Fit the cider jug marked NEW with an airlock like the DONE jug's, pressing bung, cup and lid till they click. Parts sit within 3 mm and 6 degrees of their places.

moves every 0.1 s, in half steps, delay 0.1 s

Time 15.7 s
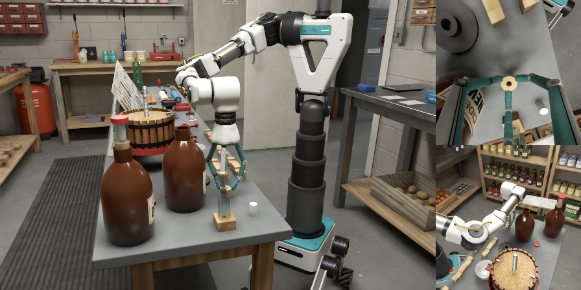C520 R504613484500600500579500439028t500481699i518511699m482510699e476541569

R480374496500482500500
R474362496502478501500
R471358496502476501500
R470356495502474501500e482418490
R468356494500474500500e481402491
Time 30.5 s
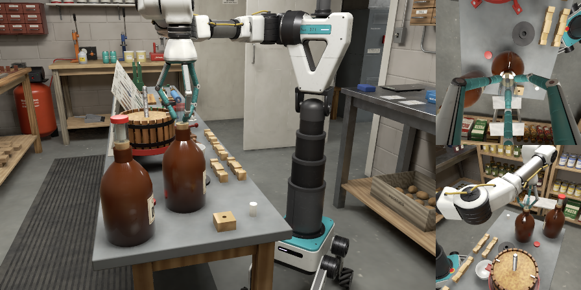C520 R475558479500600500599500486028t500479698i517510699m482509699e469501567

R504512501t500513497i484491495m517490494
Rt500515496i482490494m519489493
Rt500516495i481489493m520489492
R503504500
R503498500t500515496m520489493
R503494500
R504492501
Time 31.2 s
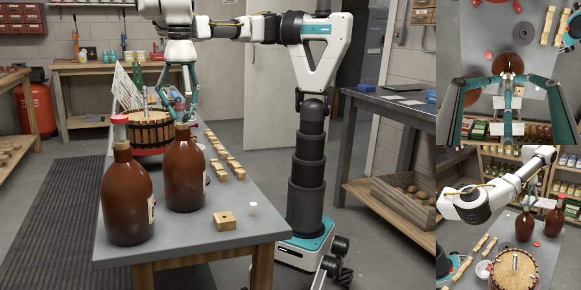C520 R475558479500600500599500486027t500479698i517509699m483509698e469502566

R504492501
hold
hold
hold
R504496501t500512497i486492495m515491495
R504498501t500504499i495497499m505497499
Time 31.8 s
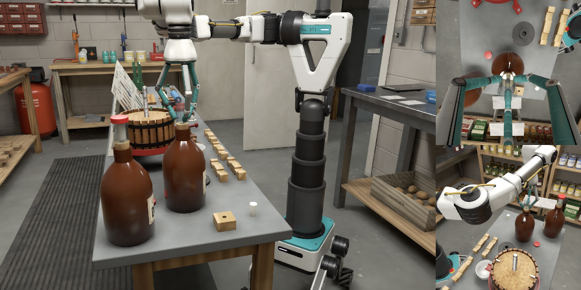C520 R475558479500600500599500486027t500478699i517509699m483509699e469501566

Rt500499500i501500500m499500500
Rt500499500i501501500m499501500
Rt500498500i501501500m499501500
Rt500498500i502501500m498501500
Rt500496500i503502500m497502500
R502496501t500497500i504502500m496502500
R502482501t500499500i504503500m497502500
R502464501t500500501m498502500
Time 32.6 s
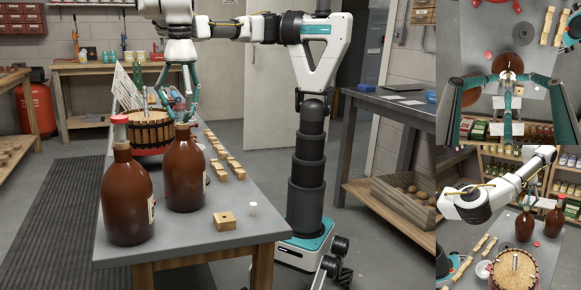C520 R475558479500600500599500486039t500472699i522512699m477512699e469501566

R504440501
R507424501t500499500
R514412499t500499500
R528410492
R562426480
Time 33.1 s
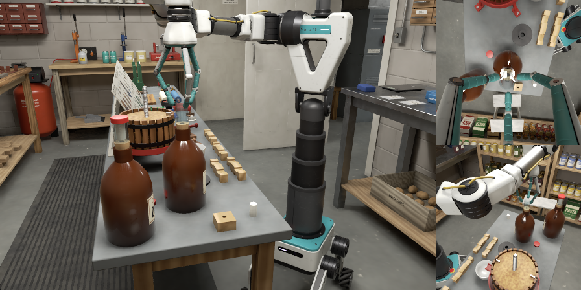C520 R476544479500600500599500486043t500472700i524514699m476514699e471495565

R597450468e536452462
R623476459e542456452
R634498455
R632528458
R619560460
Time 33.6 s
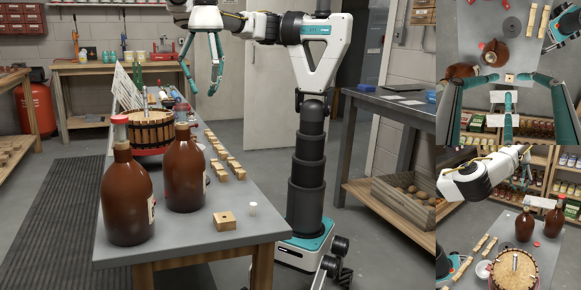C520 R494539472500600500599501486043t500472700i524514699m476514699e477488558

R598592469
R578614475
R561628481
R553636485
R550638485
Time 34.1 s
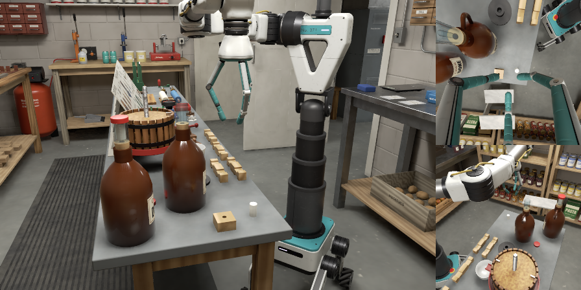C520 R511558467499600500599501486043t500472700i524514699m476514699e482495550

R550638485
R550638485
R550636485
R543632487
R535622490
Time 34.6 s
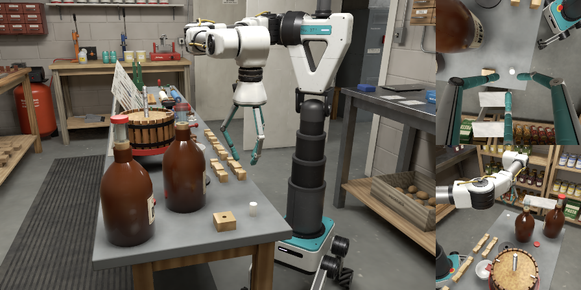C520 R521587463500600501599500486043t500472700i524514699m476514699e487511546

R524604494
R515582497
R508552499
hold
hold
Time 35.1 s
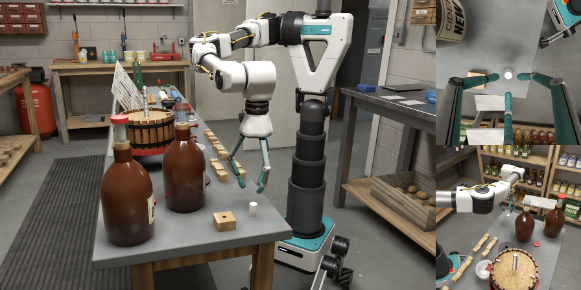C520 R523602462500600500599500486043t500472700i524514699m476514699e490519544

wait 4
R502498501
hold
hold
R502514501
R502530501
R502548501
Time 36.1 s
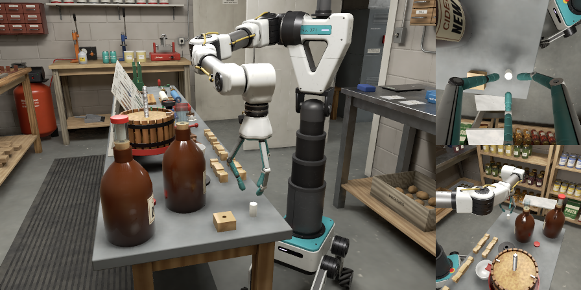C520 R523604462500600500599500486043t500472700i524514699m476514699e490520545

R503554500
R503552500
R503542500
R503528503
hold
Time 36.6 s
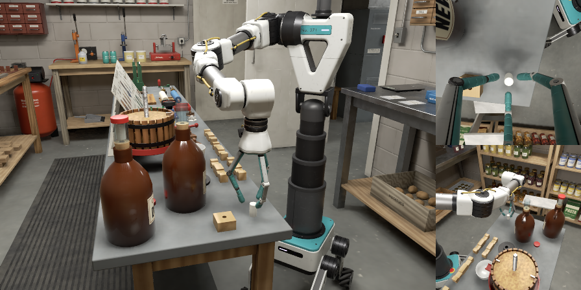C520 R523613462500600500599500486043t500472700i524514699m476514699e491524544

R502504501
hold
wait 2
R503500500t500503500i498499500m502499500
R503504500t500505500i496498500m504498500
Rt500505500
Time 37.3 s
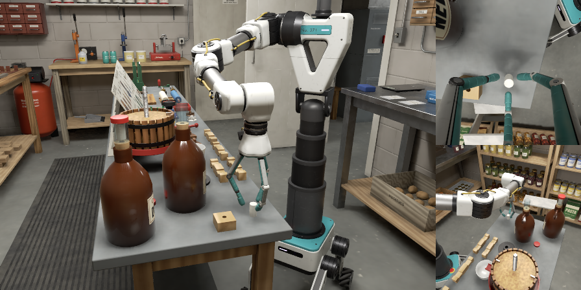C520 R523615462500600500599500486041t500473700i523513699m477513699e492526544

Rt500505500i496498500m504498500
Rt500505500i496498500m504498500
Rt500505500i496498500m504498500
Rt500505500i496498500m504498500
Rt500505500i496498500m504498500
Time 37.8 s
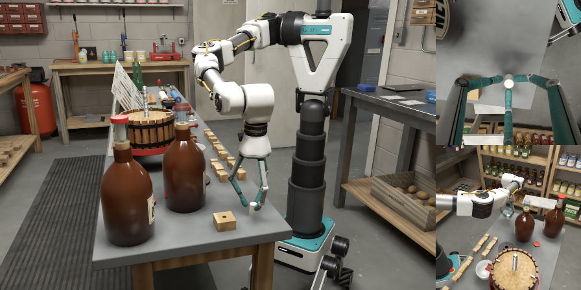C520 R523615462500600500599500486025t500482700i517510699m483510699e492526544

Rt500505500i496498500m504498500
Rt500505500i496497500m504498500
Rt500501500i500499500m500499500
Rt500504498i494496498m505496498
R503494500t500508497i489494496m511493496
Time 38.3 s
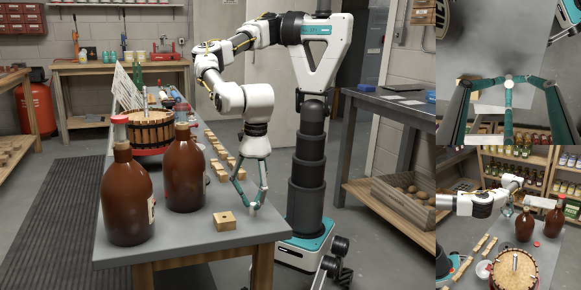C520 R523615462500600500599500486018t500486700i514508700m486508700e492526544

R503490500t500511495i485492494m514492494
R503476500
R502460501t500510497i487492495
R496436505
R488416508t500509498m514493495
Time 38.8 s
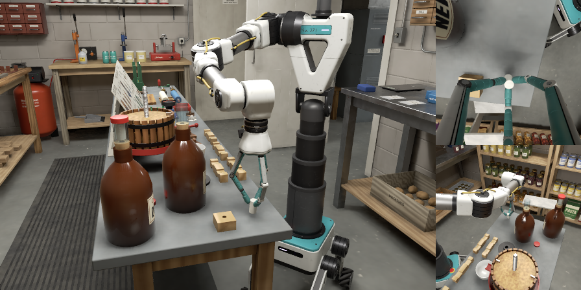C520 R523611462500600500599500486015t500487699i513508699m487507699e491524545

R474394512
R460378516
R453368518
R449364519
R448364521
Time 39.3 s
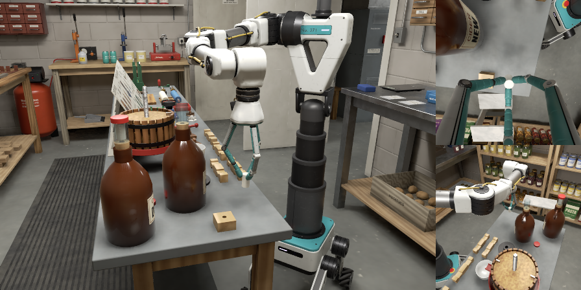C520 R517591464500600500599500486015t500487699i513508699m487507699e485515547

R448362521
R446362522
R446362522
R446362522
R448362521
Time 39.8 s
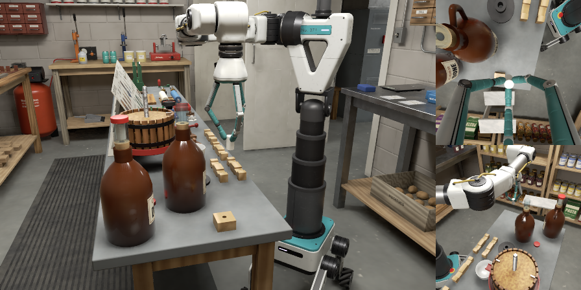C520 R506566468500600500599500486015t500487699i513508699m487507699e479502553

R445364521
R438368523
R424384530
R407402534
R397428540m513494496
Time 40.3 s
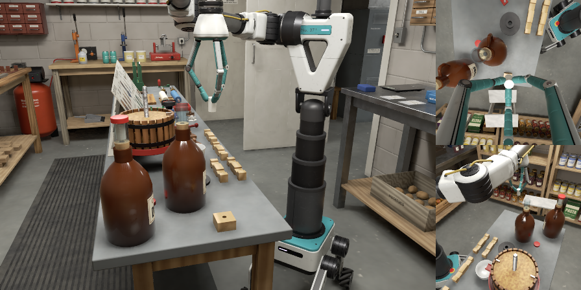C520 R493541472500600500599500486015t500487699i513508699m487507699e477490557

R397454540
R413484533
R438506523
R465514512
hold
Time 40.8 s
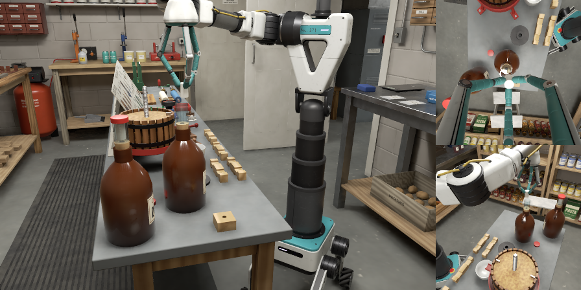C520 R476536478500600500599500486015t500488699i513508699m487508699e472486564

R497504503
hold
Ri486493494m514493495
hold
Rt500507498i488494496m511494496
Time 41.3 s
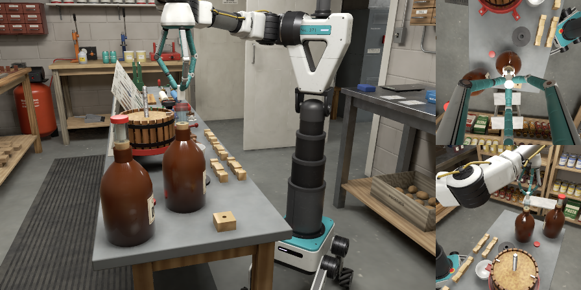C520 R474537479500600500599500486015t500488699i513508699m487508699e472487565

R502508501t500505499i491495497m509496497
R502518501t500503499i493496498m507498498
R502530501t500502499i495497498m505499498
R502536501i496498499m504499499
R503536503t500501500m503499499
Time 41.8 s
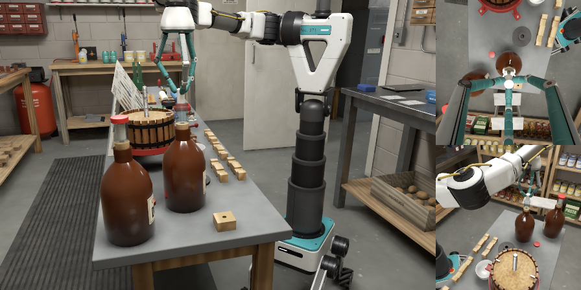C520 R474540479500600500599500486017t500487699i513508699m487508699e471488566

R503530503i497499499
R504520501m502499499
hold
Ri498499499
hold
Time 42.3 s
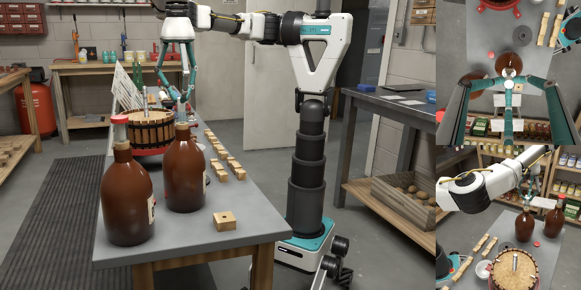C520 R474545479500600500599500486018t500486700i514509699m486508699e470491566

Rt500501500m502499500
hold
hold
Ri499499500m501500500
Rt500500499i501500500m500500499
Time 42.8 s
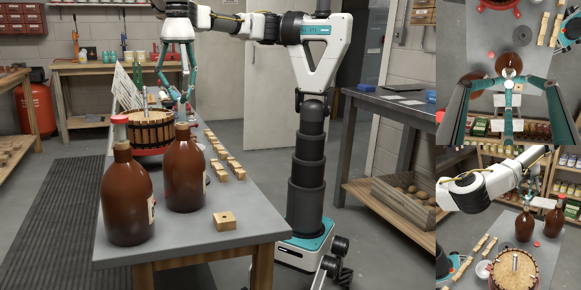C520 R474545479500600500599500486018t500486700i514509699m486508700e470491566

Rt500499500i501501500m499500500
Rt500498500i501501500m498501500
Rt500497500i502501500
Rt500494500i504502500m496503500
Rt500489500i509505500m491505500
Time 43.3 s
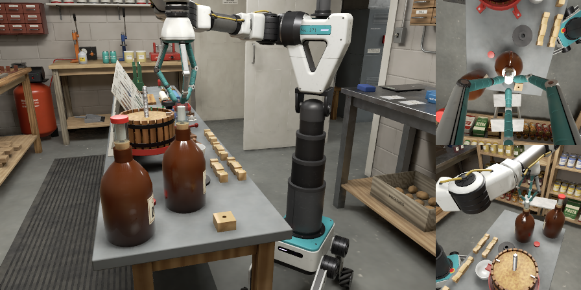C520 R474545479500600500599500486023t500483699i516510699m484509700e470491566

Rt500485500i513507500m487507500
Rt500485500i513507500m487507500
Ri508504500m492504500
hold
hold
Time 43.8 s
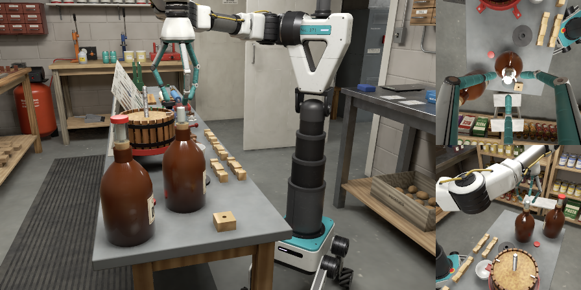C520 R474545479500600500599500486059t500464700i531518699m469518700e470491566

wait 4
R518496497
R534496495
R550496491
R557498489
R546508492
R531518495
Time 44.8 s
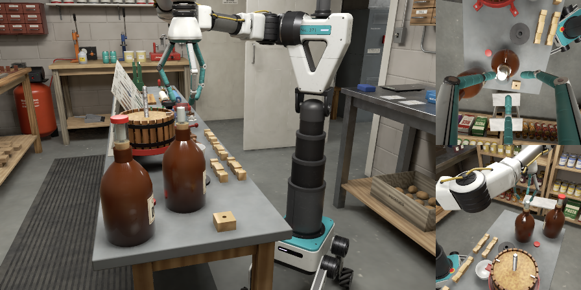C520 R479545478500600500599500486059t500464700i531518699m469518700e471491565

R514522499
R507518501
R506510502
R507504504
R509500505
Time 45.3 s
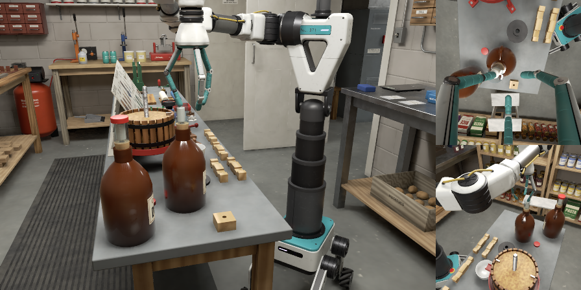C520 R483548477500600500599500486059t500464700i531518699m469518700e471493564

R510500506
hold
R507498504
R506494502
R504488501
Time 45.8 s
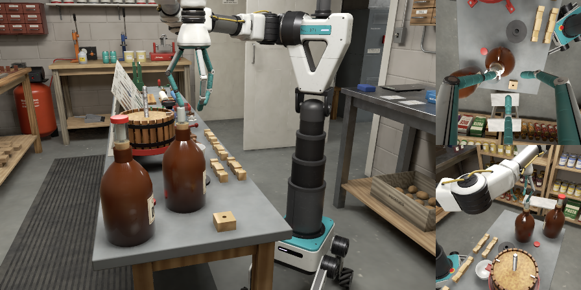C520 R484549478500600500599500486060t500463700i531518699m469518700e471493565

R504476501
R504468501
R504472501
hold
hold
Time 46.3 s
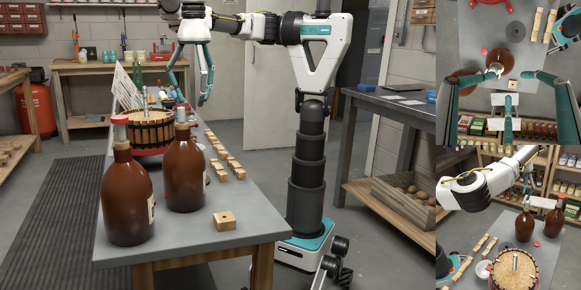C520 R484545478500600500599500486060t500463700i531518699m469518700e471492564

hold
hold
R500502497
R495508496
R495514496
R498518499
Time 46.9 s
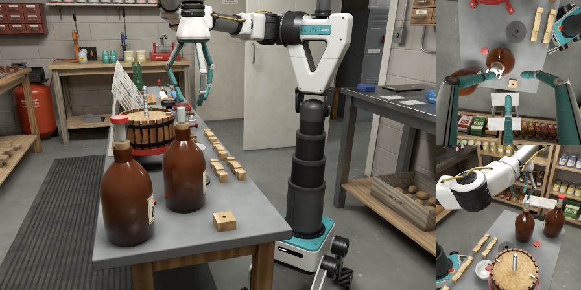C520 R484545478500600500599500486060t500463700i531518699m469518700e472491564

R503516500
R504514501
R504510501
hold
hold
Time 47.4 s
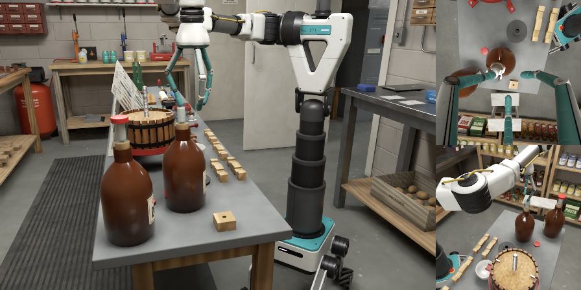C520 R483548477500600500599500486060t500463700i531518699m469518700e471493564

R503500500
R504500501
R506500502
R509500502
R509500502
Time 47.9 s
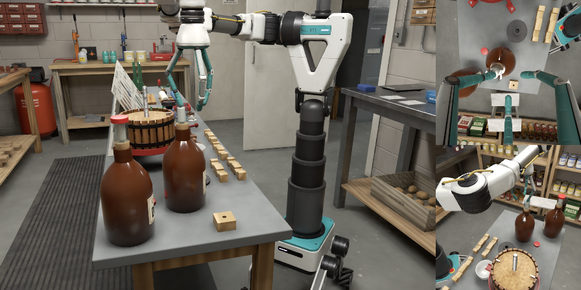C520 R483549477500600500599500486060t500463699i531518699m469518700e471493564

hold
R506500502
hold
Rt500501500
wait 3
R506500502
hold
hold
